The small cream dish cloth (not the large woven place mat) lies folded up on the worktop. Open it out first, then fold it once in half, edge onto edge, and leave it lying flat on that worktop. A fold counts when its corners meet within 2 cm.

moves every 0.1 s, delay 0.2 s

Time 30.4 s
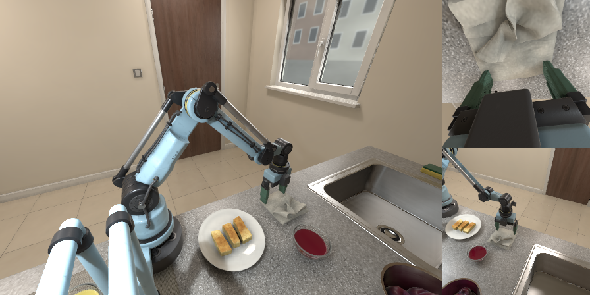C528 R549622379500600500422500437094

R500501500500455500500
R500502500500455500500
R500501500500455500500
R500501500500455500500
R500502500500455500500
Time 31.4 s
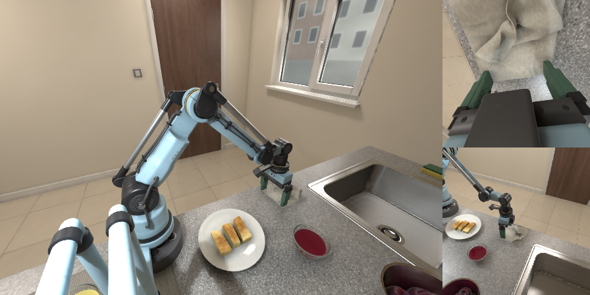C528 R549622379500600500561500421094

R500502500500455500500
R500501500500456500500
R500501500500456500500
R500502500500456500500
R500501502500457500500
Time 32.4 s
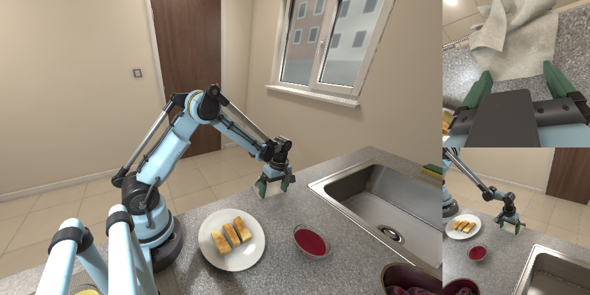C528 R550622386500600500593500538094

R507501533500494500500
R504501522
hold
R500501502
R501501498
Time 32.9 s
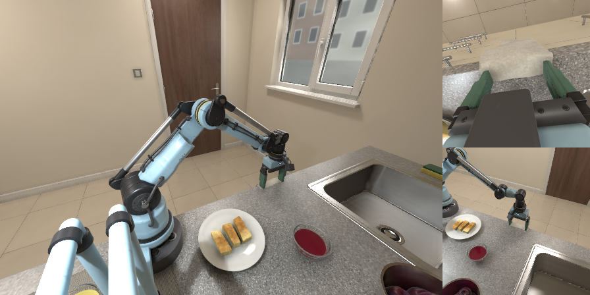C528 R553622399500600500589500546094

R508501485
R515501471
R519501462
R519501460
R519501459
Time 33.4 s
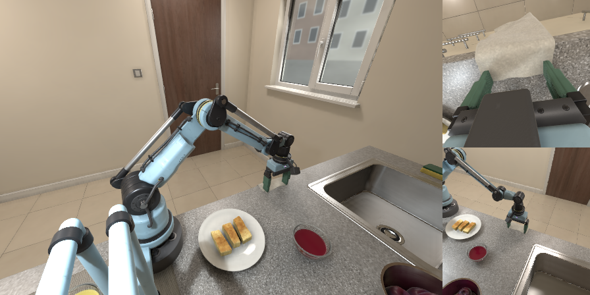C528 R557622393500600500589500546094

R519502460
R519502460
R519501460
R520501459
R520502460
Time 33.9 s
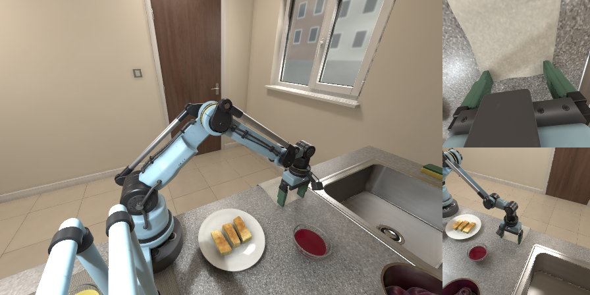C528 R566622373500600501589500546094

R519502460
R518501462
R512501474
hold
R501501497
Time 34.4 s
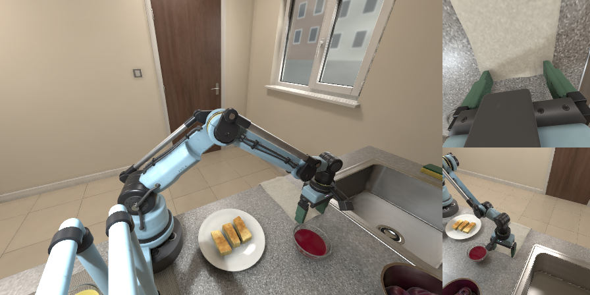C528 R576622355500600500589500546094

hold
hold
hold
hold
hold
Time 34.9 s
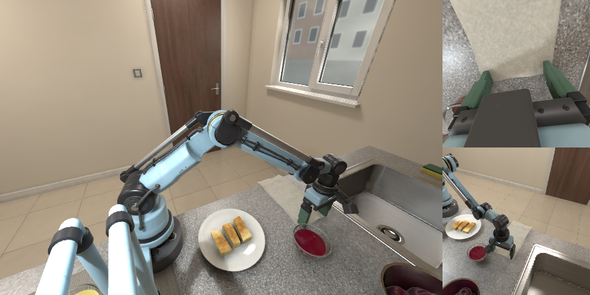C528 R577622353500600500589500546094

R496485504500501500490
R492472510500501500490
R483473520500500500460
R475482526499500500460
R469488531499500500464
R469490532
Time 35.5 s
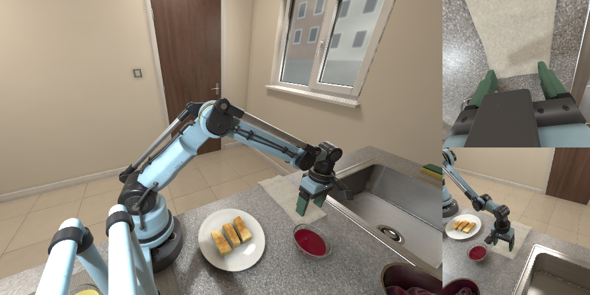C528 R572613359500600500589500546068

R468491533
R470491531
R481494519
R492498508
R499500501501500500500
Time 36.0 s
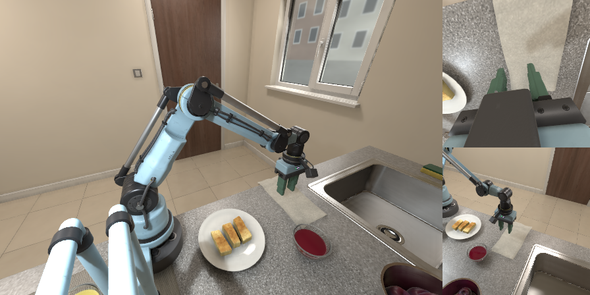C528 R556608374500600499589500546040

hold
hold
R502517500
R503533501500501501500
R503536501
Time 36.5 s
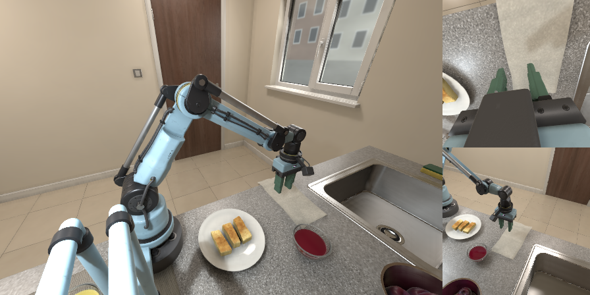C528 R555609375500600500589500546040

R501527500500501500500
R500516500
R500506500
hold
hold
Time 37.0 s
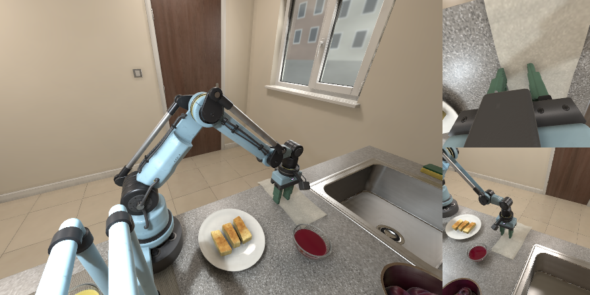C528 R556622375500600500590500545040

hold
hold
R500501500
hold
R500501500
R500501500500500500497
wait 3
R500501500500500500497
hold
R500501500500500500497
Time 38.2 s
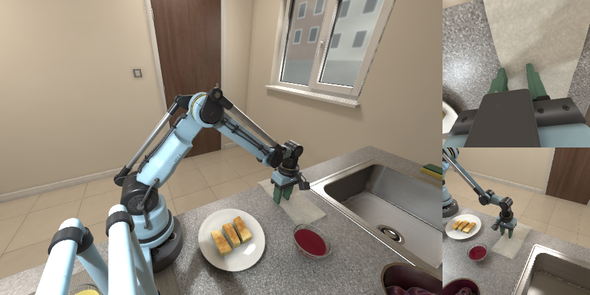C528 R556622375500600500590500545037

hold
R500501500500500500497
hold
R501501500500500500497
hold
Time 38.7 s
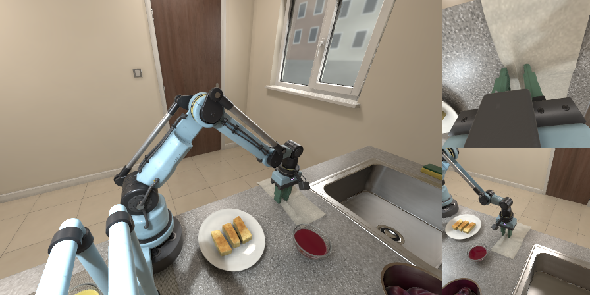C528 R556622375500600500590500545028

R500501500500500500497
hold
R500502500501500499497
hold
R501501500500500500497
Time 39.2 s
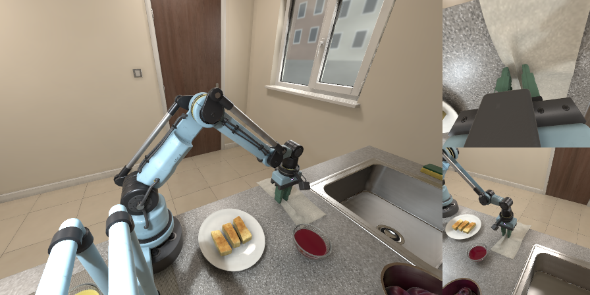C528 R556622375500600500590501545022

hold
R500501500500500500497
hold
R500501500500500500497
hold
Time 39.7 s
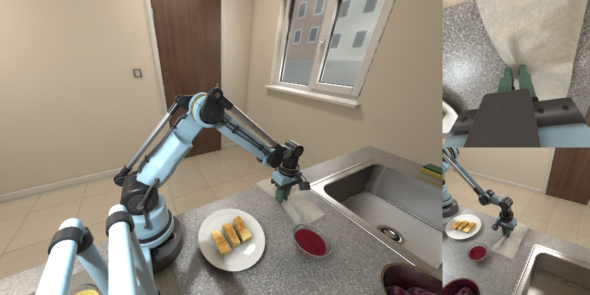C528 R556622375500600500589500545014

R500501501500500500497
hold
R501501500500500500497
hold
R500501500
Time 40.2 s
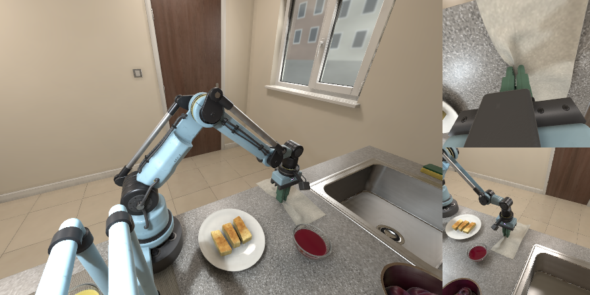C528 R556622375500600500590500545007

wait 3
R502488501
R505475502501500499500
R510470504
R514472506
R518475509
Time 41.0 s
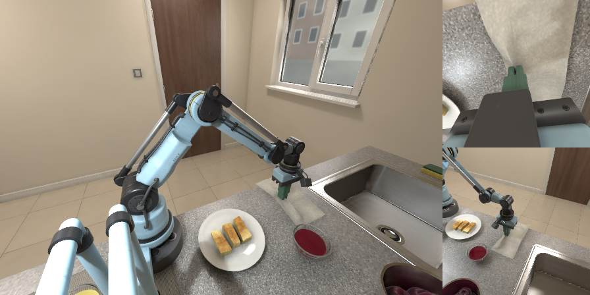C528 R557617376500600500590500545002

R519478510
R514486507
hold
hold
hold
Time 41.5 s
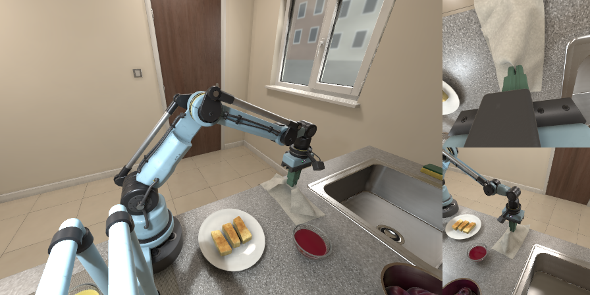C528 R565606379500600501590500545002

hold
hold
R514497506
R527496513499500500500
R534500516
R531508515
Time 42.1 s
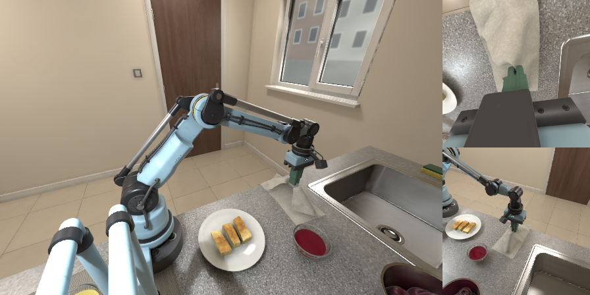C528 R569605381500600501590500545002

R527517512
R522524510
R516528508501500498500
R511527505
R505517502
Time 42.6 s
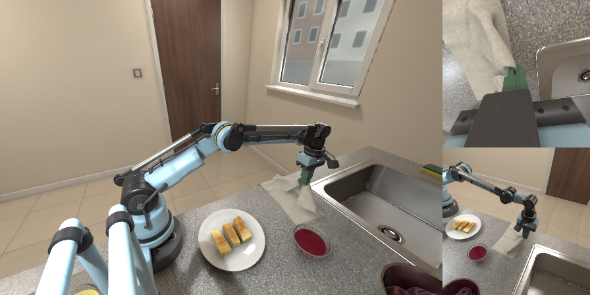C528 R582612388500600500590500545002

R502507500
R500501500
hold
hold
hold
hold
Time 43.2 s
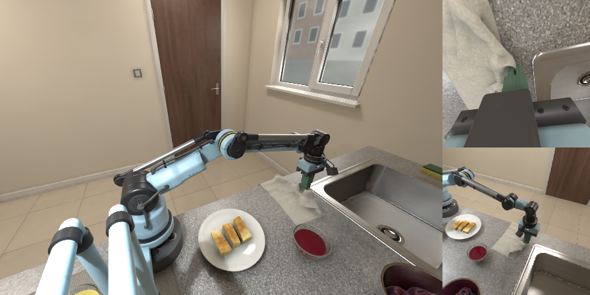C528 R584618389501600500590499545002

hold
R500500500500500500524
hold
hold
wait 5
R500491500500500499500
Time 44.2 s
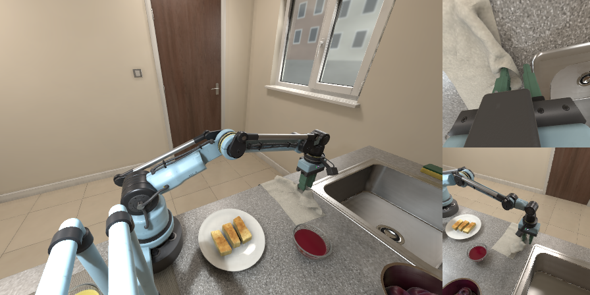C528 R584618389501600500590499545026

R499472500501500498500
R495463499501505497540
R489472496501517498540
R482486493501528500540
R478496490501535501540
R476500489501538501540
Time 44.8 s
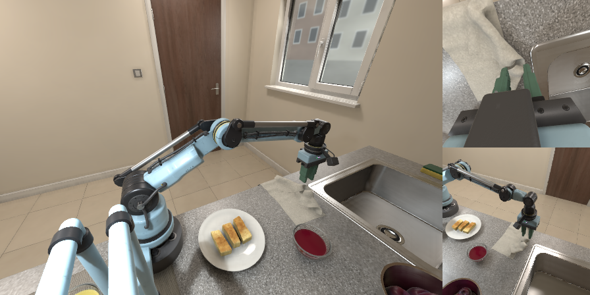C528 R582607388505600501593495536026

R476501489500539502540
R475501489500539502500
R475501490500538502500
R475501490501538501500
R476501490501538502500
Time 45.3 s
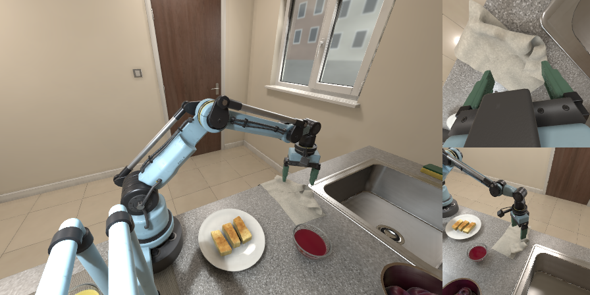C528 R570606383503600500596497472093

R476501489501538502500
R476501489500538502500
R480501491500532501500
R489500495500518501500
hold
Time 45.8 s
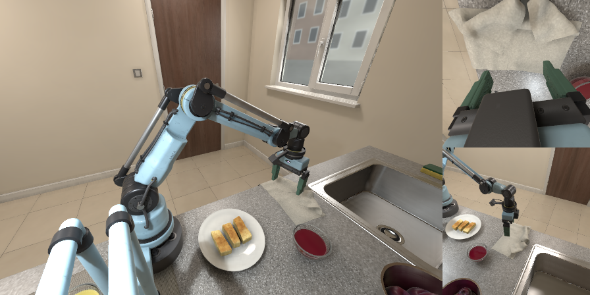C528 R558606377501600500558499419093

hold
hold
R503520506500504500500
R506539510500508500500
R505542509
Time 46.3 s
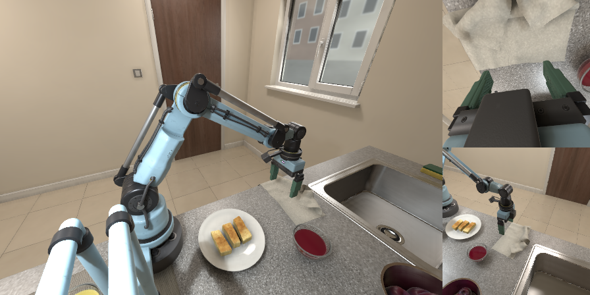C528 R555607376500600500544500410093

R502532504
R500518501
hold
hold
R500501500500501500500
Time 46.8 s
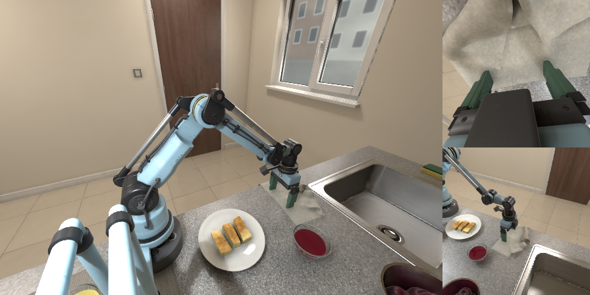C528 R557622379500600500538500408093

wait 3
R500500500
hold
R500501500
R498501501500496500500
R496501501500488500500
R494501501500482500500
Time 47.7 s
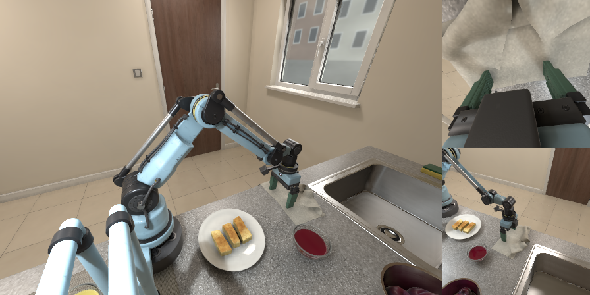C528 R557622379500600500538500407093

R493501501500480500500
R492501502500479500500
R492501502500479500500
R493501501500480500500
R493501501500480500500
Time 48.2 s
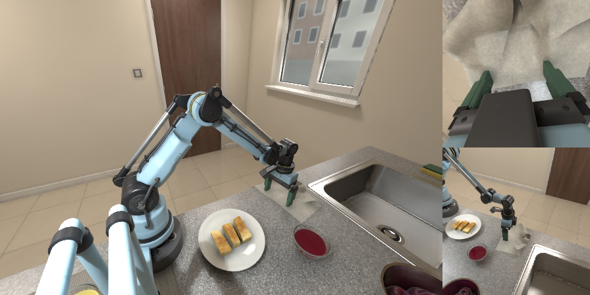C528 R553622379500600500564500423093

R493501502500479500500
R494501502500479500500
R495501503500479500500
R495501503500479500500
R496501503500479500500
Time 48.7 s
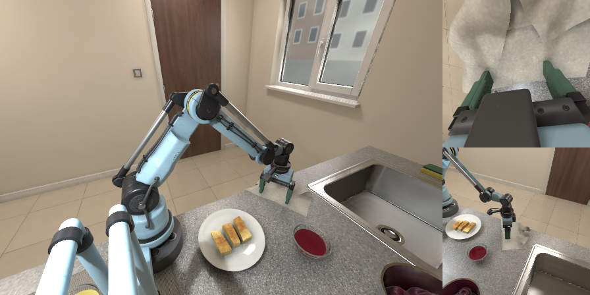C528 R550622380500600500586500450093

R497501503500480500500
R498501504500480500500
R499501505500480500500
R501501506500479500500
R502501506500479500500
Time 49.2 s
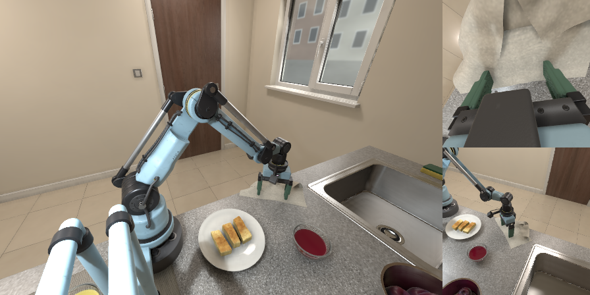C528 R549622382500600500598500482093

R503501506500479500500
R504501507500479500500
R504501507500480500500
R503501508500480500500
R503501509501480500500
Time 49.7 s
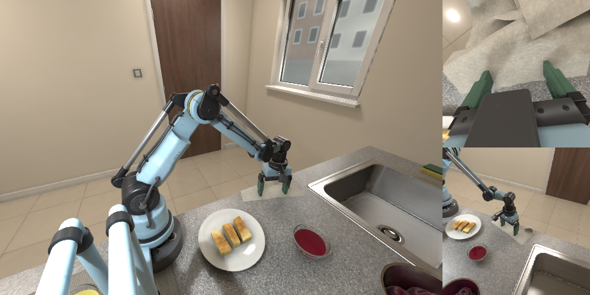C528 R550622385500600500598500518093

R502501511501481500500
R499501519500486500500
R493501532500492500500
R491501532
R494501520
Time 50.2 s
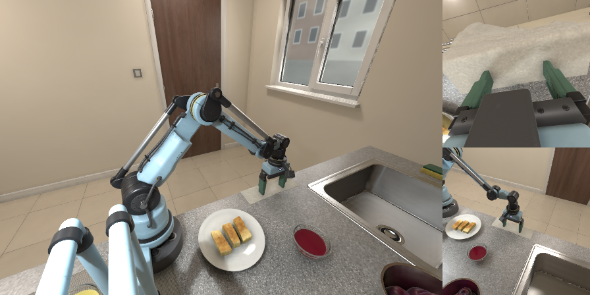C528 R550622391500600500589500545093

hold
hold
R503501492
R509501478
R513501465500501500500
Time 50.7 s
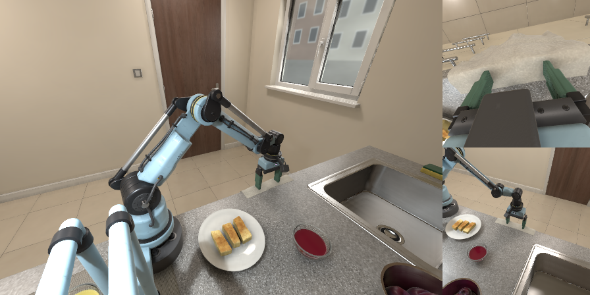C528 R548622398500600500589500546093

R515501460
R515501460
R516501460
R516501460
R515501460
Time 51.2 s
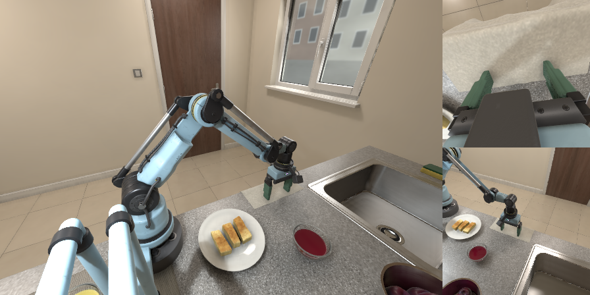C528 R555622381500600500589500545093

R515501460500501500500
R515501459
R516501459
R516501459
R512501468
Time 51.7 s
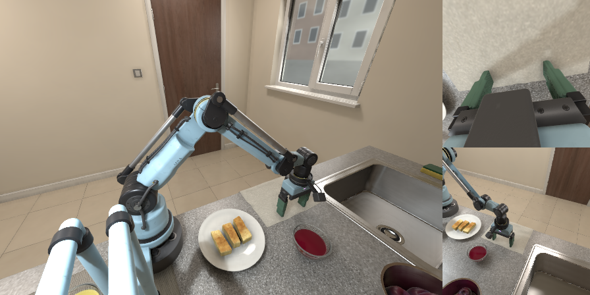C528 R563622362500600501590500545093

R506501483
hold
hold
R501501499
hold
R500497500500501500490
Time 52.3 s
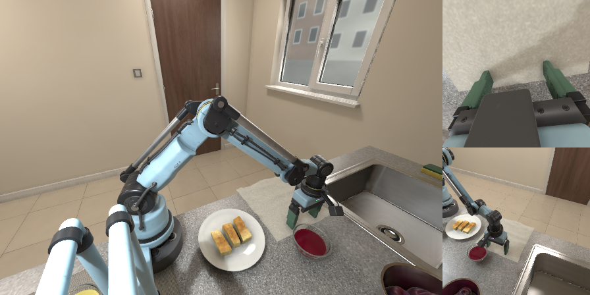C528 R567622352500600500589500545093

R502482503500505500490
R505467506499511500490
R512465509499523500500
R518474511500535500500
R522485511501541499460
R522493510501542499460
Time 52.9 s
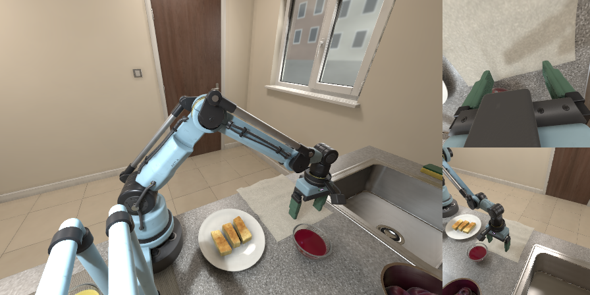C528 R569612354500600499596500530084

R524497509501542499471
R525499509501542499500
R525500509501542499500
R525501509501542499500
R526500509501542499500
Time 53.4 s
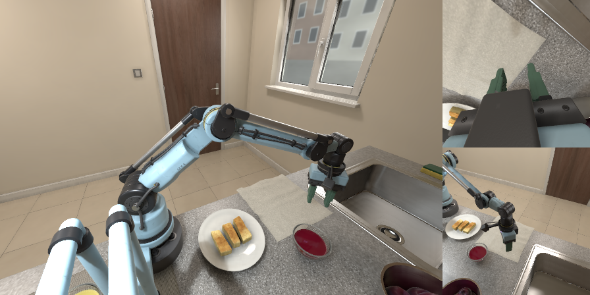C528 R581608359501600501591500459040

R524500508501539499500
R515500505501526499500
R506501502
hold
R500500500500500500500
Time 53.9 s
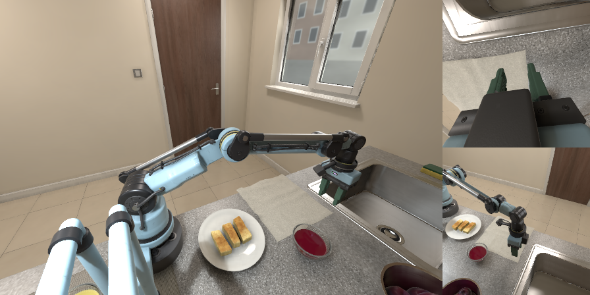C528 R592608364502600501547500412040

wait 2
R502518502
R504534503
R503537503
R501528501499500501500
R500516500
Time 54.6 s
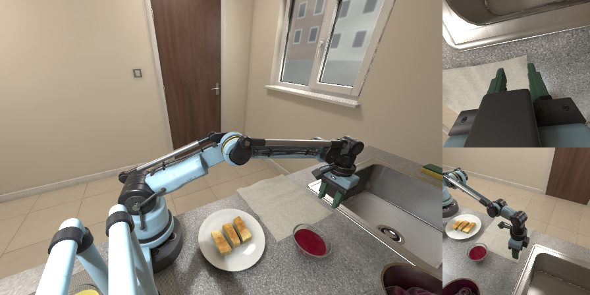C528 R593615364502600501546500411040

R500506500
hold
hold
hold
R500501500
R500502500
R500502500
R500502500500500500497
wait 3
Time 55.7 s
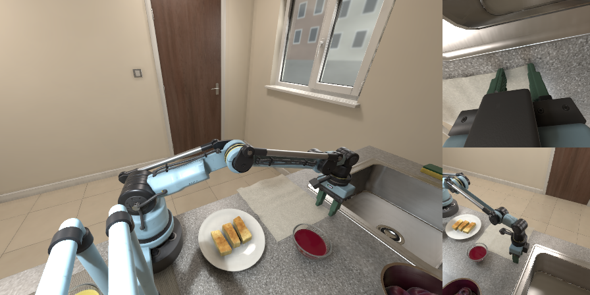C528 R593622365501600500546500411040

R500502500500500500497
hold
R500502500500500500497
hold
R500502500500500500497
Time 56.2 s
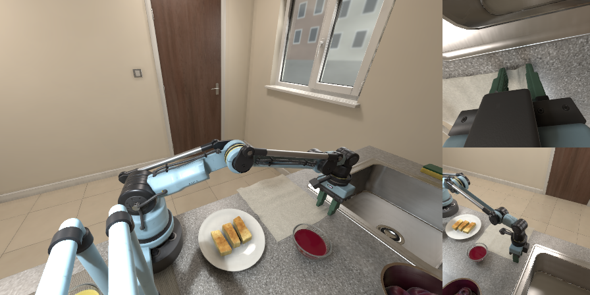C528 R593622365501600501546500411034

hold
R500502500500500500497
hold
R500501500500500500497
R500502500
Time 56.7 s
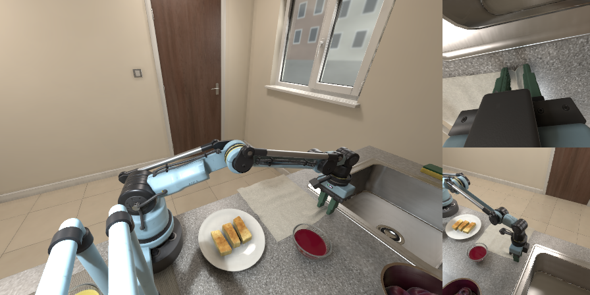C528 R593622365501600501546500411026

R500502500500500500497
hold
R500502500500500500497
hold
R500502500500500500497
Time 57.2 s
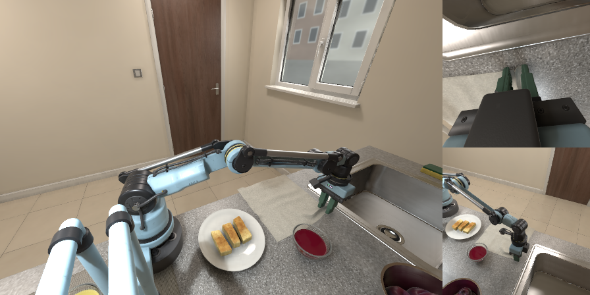C528 R593622365501600501546500411020

hold
R500501500500500499497
hold
R500502500500500500497
hold
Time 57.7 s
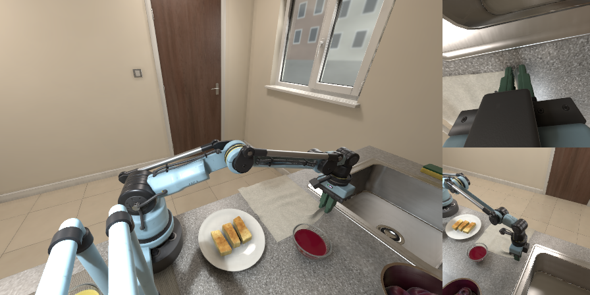C528 R593622365501600501546500411011

R500502500500500500497
hold
hold
hold
hold
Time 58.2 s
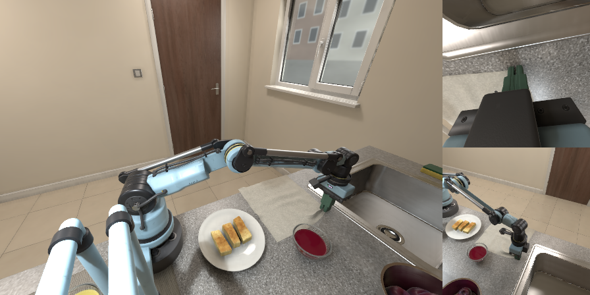C528 R593622365501600501546500411002

hold
R499485504500501499500
R497470508
R494464514501501499500
R492467519501502499500
R490473525500502499500
R488479528499502500500
R487485531500502501500
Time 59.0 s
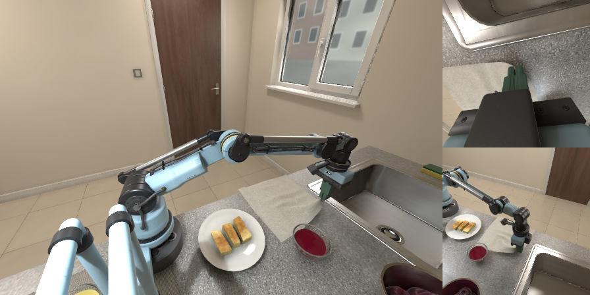C528 R591610370503600502544500410002

R487490530500502501500
R491495520
hold
hold
hold
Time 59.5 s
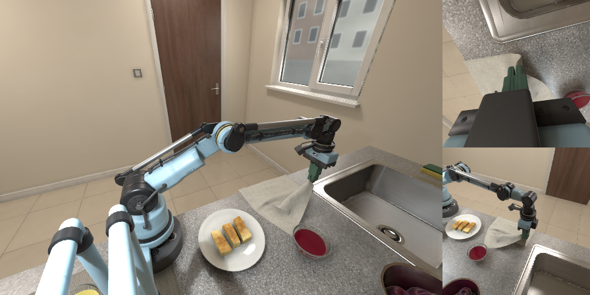C528 R585603383502600501541500409002

R500500500
hold
R499502504
R494509516
R490515528500501500500
R488519533
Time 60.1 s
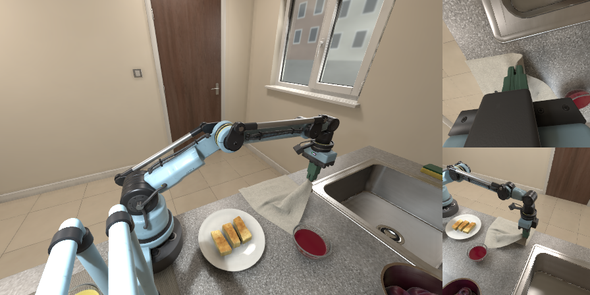C528 R584603385502600501541500409002

R489522532
R489524530501501500500
R490525526
R493525520
R495522514500500501500
